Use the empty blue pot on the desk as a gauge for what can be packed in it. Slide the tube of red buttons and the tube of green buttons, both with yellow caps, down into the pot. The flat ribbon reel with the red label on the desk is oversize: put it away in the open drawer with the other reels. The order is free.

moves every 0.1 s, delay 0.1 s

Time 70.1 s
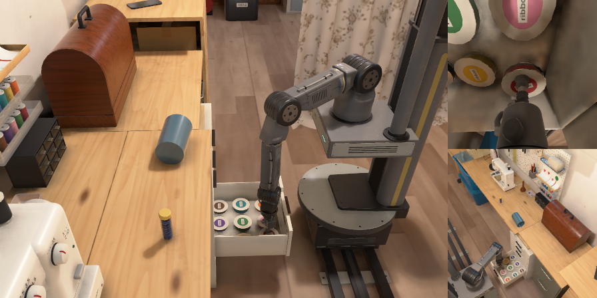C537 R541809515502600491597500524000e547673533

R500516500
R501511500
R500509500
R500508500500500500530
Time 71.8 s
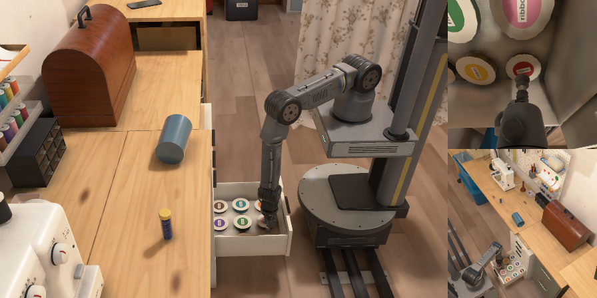C537 R541803515501600490597501524040e547670532

R500451500
R500451500
R500452500
R500453500
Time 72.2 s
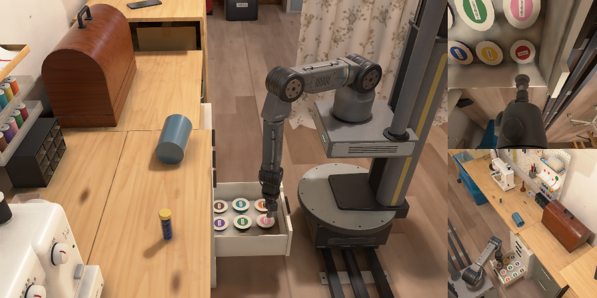C537 R541781515501600490597501524040e547648531

R500456500
R500462500500500499500
R500471501
R500480500
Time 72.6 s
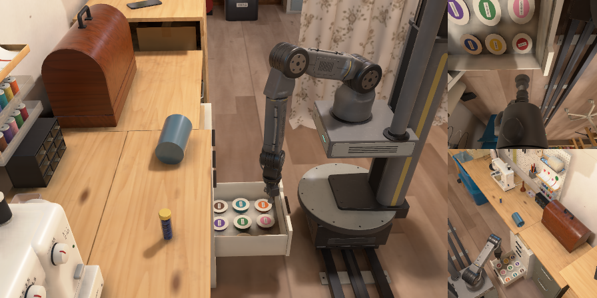C537 R541762515502600490597501524040e549629537

R499490500
hold
hold
hold
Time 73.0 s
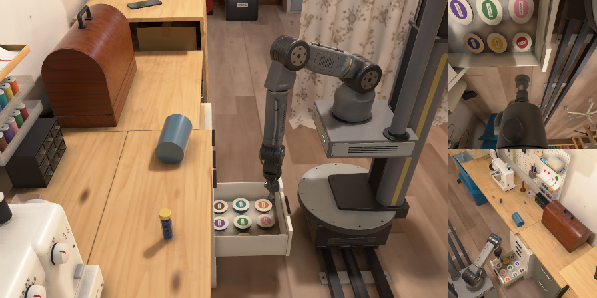C537 R541758515502600490597500524040e550625540

R500499499
R500494499e500494499
R500488500e500487499
R500482500e500482499
R500477500e501477501
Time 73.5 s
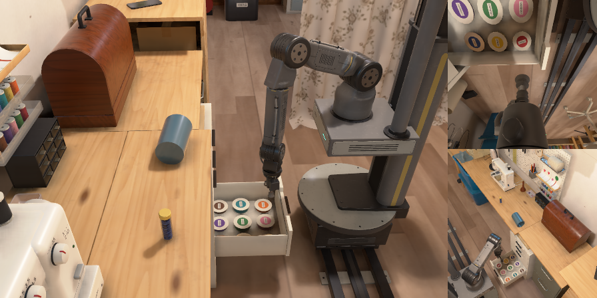C537 R541755515502600490597500524040e550622539

R500474500e501475502
R500476500e501476502
R500480500e500480500
R500480500e500480500
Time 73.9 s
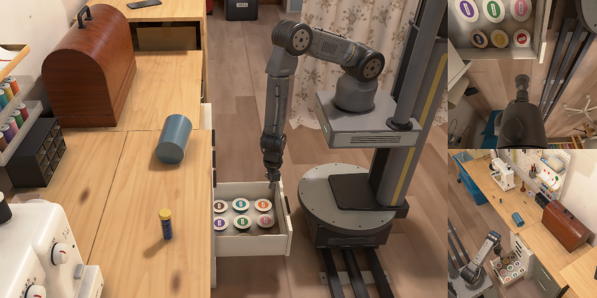C537 R541745515502600490597500524040e551611540

R500479500e500479500
R500480500e500480500
R500481500e500481500
R500482500e500482500
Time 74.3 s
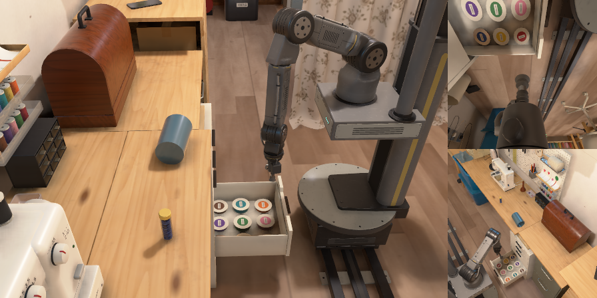C537 R541735515502600490597500524040e551602540

R500482500e500482500
R500483500e500482500
R500483500e499483499
R500483500e499482499
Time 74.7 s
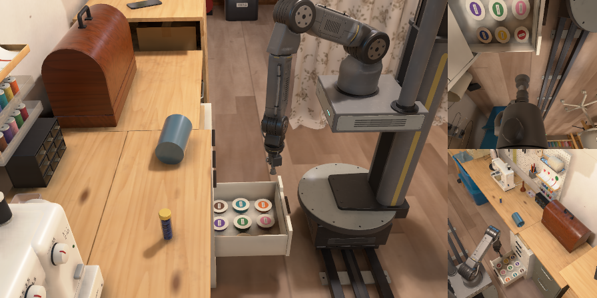C537 R541727515502600490597500524040e551594540

R500485500e499484498
R500491500e499490498
hold
hold
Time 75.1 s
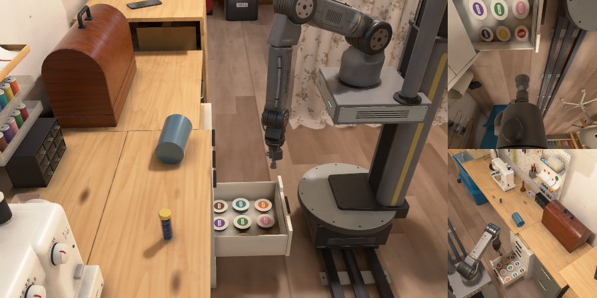C537 R541721515502600490597500524040e550587539

hold
R500499500
hold
B500502500
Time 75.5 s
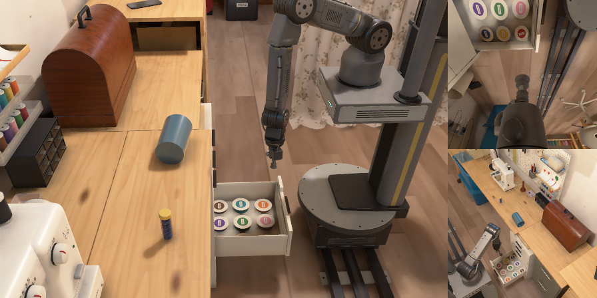C537 R541721515502600490597500524040e550587539

B500509500
B500520500
B500532501
B500542501
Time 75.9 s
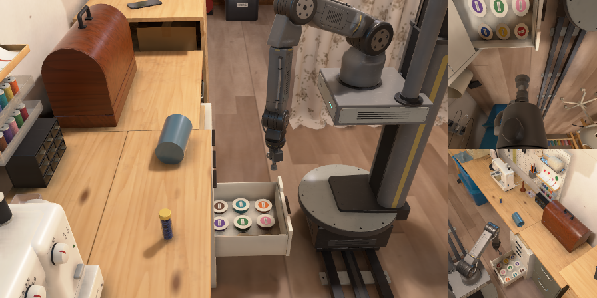C537 R541721511502599490597500524040e550587535

B499551501
B499557501
B500561501
B500563501
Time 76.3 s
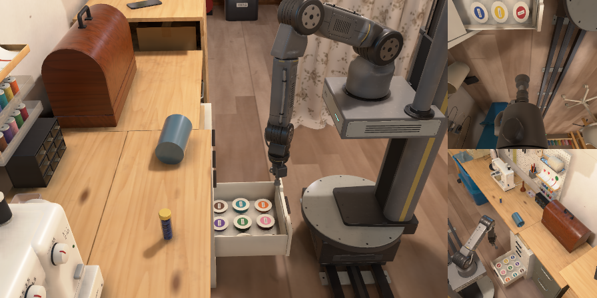C537 R542721489502600490597500525040e551587513

B499562501
B499558501
B500551501
B500543501
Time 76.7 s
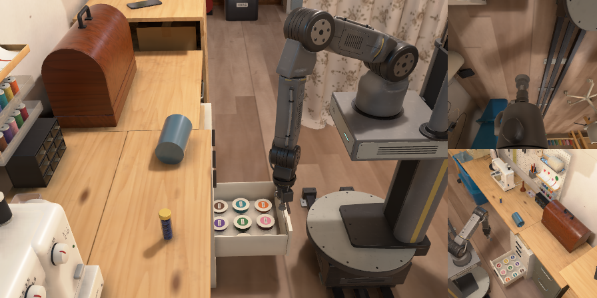C537 R543721460502600490597500525040e552587485

B500534500
B500523500
B500510500
hold
